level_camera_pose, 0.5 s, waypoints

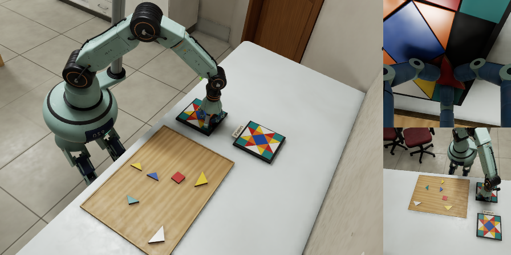R 156 1015 1017, -2 100 -1, 67 1 -74, 19, tips 0 -18 132, 16 9 131, -15 8 132. Base. Camera 1036, 6 72 69, 100 -8 0
R539754504498600499567501426019t500500500i500500500m500500500 B500500500

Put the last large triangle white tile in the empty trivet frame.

R539754505498600499566501425027t500496501i503502501m496503501
